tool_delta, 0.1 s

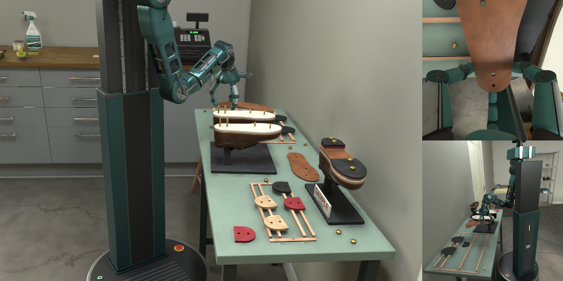R 80 494 1594, -2 100 0, -44 -1 -90, 72, tips 0 -45 152, 40 23 152, -36 21 151. Base. Camera 657, 1 39 92, 100 -3 0

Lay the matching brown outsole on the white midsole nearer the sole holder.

R506522453501503501485t500516496i480482493m515491496 B500500500
